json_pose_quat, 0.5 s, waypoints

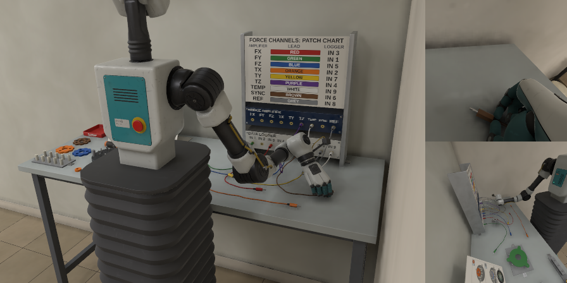R 397 -485 -4, 16 -21 -97, -78 -62 1, 0, tips 17 36 106, 19 52 107, 6 43 69, -10 40 61, -21 40 55. Base. Camera -927 -660 736, 84 40 -36, 42 -91 -5
{"arm": {"position": [0.397, -0.485, -0.004], "rotation": [0.060, 0.892, -0.432, 0.117], "gripper": 0.000, "thumb": [0.017, 0.036, 0.106], "index": [0.019, 0.052, 0.107], "middle": [0.006, 0.043, 0.069], "ring": [-0.010, 0.040, 0.061], "little": [-0.021, 0.040, 0.055]}, "base": [0.000, 0.000, 0.000]}

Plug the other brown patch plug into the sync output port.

{"arm": {"position": [0.399, -0.484, 0.027], "rotation": [0.058, 0.897, -0.420, 0.122], "thumb": [0.018, 0.039, 0.105], "index": [0.019, 0.050, 0.106], "middle": [0.006, 0.044, 0.066], "ring": [-0.010, 0.041, 0.059], "little": [-0.021, 0.041, 0.053]}}
